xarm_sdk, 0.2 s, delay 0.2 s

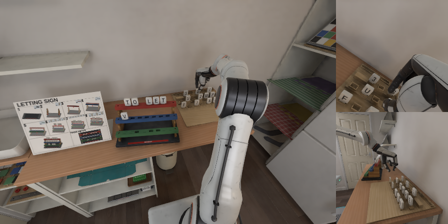R 767 -268 183, 16 0 -99, 99 0 16, 6, tips 21 47 177, 22 87 179, 9 62 105, -14 57 94, -30 56 84. Base. Camera 24 135 677, 73 -18 -66, -23 -97 0
arm.set_servo_cartesian([767.5, -267.6, 183.1, 171.0, -0.3, 89.8])
arm.set_gripper_position(37)
arm.move_thumb(21.4, 46.9, 176.7)
arm.move_index(22.2, 86.5, 178.6)
arm.move_middle(9.0, 61.9, 105.3)
arm.move_ring(-13.9, 57.3, 93.7)
arm.move_little(-30.3, 55.6, 84.5)
base.move(0.0, 0.0, 0.0)

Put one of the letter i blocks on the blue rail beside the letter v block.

arm.set_servo_cartesian([771.4, -282.7, 103.9, 170.5, -0.2, 90.4])
arm.set_gripper_position(40)
arm.move_thumb(21.9, 46.8, 176.7)
arm.move_index(22.5, 85.6, 178.6)
arm.move_middle(9.0, 61.8, 105.3)
arm.move_ring(-14.0, 57.4, 93.0)
arm.move_little(-30.0, 55.3, 84.0)
base.move(0.1, 0.0, 0.0)
